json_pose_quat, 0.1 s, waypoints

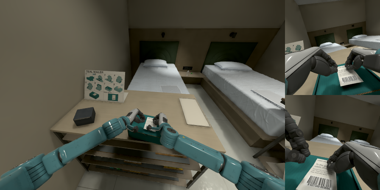R 591 -42 93, 49 41 -77, 85 -41 32, 0, tips 15 40 123, 22 49 125, 4 45 122. L 547 33 143, 29 -56 -78, -94 -2 -34, 0, tips 15 -42 124, 21 -52 126, 4 -49 125. Base. Head 4 34. Camera 152 7 591, 83 6 -56, 7 -100 0
{"right": {"position": [0.591, -0.042, 0.093], "rotation": [0.027, -0.768, -0.544, -0.336], "gripper": 0.000, "thumb": [0.015, 0.040, 0.123], "index": [0.022, 0.049, 0.125], "middle": [0.004, 0.045, 0.122]}, "left": {"position": [0.547, 0.033, 0.143], "rotation": [0.086, 0.638, -0.694, 0.322], "gripper": 0.000, "thumb": [0.015, -0.042, 0.124], "index": [0.021, -0.052, 0.126], "middle": [0.004, -0.049, 0.125]}, "base": [0.000, 0.000, 0.000], "head": [0.075, 0.592]}

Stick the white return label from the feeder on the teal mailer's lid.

{"right": {"position": [0.593, -0.045, 0.084], "rotation": [0.027, -0.772, -0.545, -0.327], "thumb": [0.014, 0.043, 0.123], "index": [0.021, 0.047, 0.124], "middle": [0.004, 0.050, 0.124]}, "left": {"position": [0.603, 0.008, 0.121], "rotation": [0.096, 0.641, -0.691, 0.320], "thumb": [0.016, -0.044, 0.124], "index": [0.021, -0.049, 0.124], "middle": [0.004, -0.049, 0.124]}, "base": [0.000, -0.001, 0.000], "head": [0.058, 0.602]}
